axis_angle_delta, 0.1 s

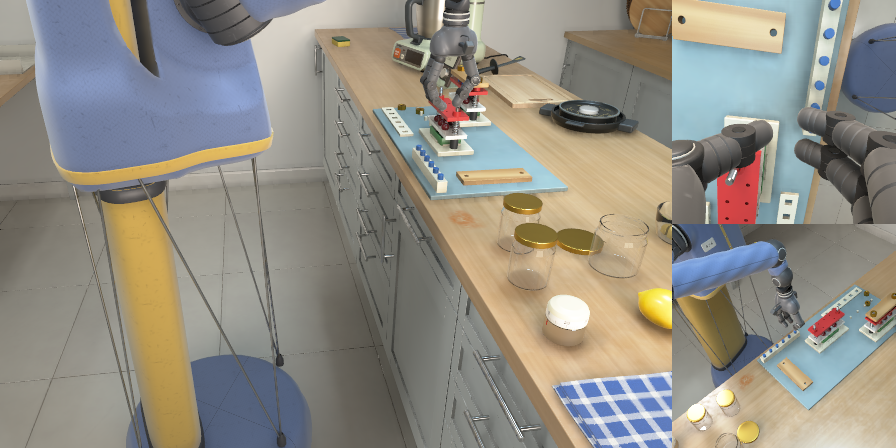R 620 -149 1104, 1 1 -100, -97 23 -1, 19, tips 0 -21 175, 15 21 177, -15 21 177. Base. Camera -206 -1273 1518, 37 79 -48, 91 -42 0

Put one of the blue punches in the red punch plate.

position: -3.8 -5.2 -2.2; rotation: -0.30 0.29 0.91 1.7; gripper: 1.3; thumb: 0.0 0.5 -0.1; index: 0.0 -0.5 -0.1; middle: 0.0 -0.5 -0.1
base: 0.0 0.0 0.0
